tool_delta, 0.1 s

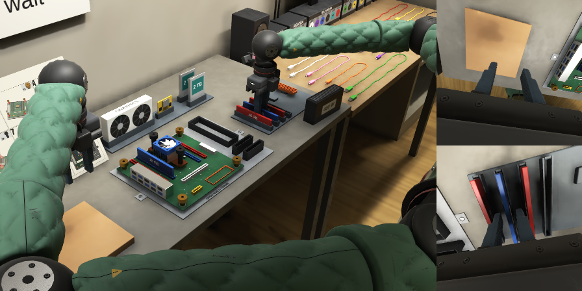R 158 780 1330, -1 100 0, 64 0 77, 24. L -272 648 819, 0 100 0, 65 0 76, 42. Camera 823, 2 57 82, 100 -3 0

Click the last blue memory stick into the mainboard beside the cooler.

R500500500500500500476 L500500500500500500500
